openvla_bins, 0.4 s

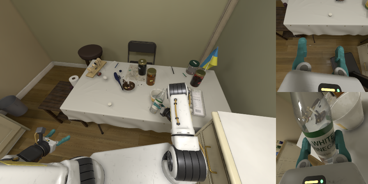R 160 97 902, -53 -49 69, 76 9 64, 60. L -402 223 591, 13 -20 97, 93 35 -5, 72. Camera 1629, 0 -64 -77

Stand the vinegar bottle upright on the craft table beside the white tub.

144 127 129 145 177 126 205 128 128 128 128 128 128 255
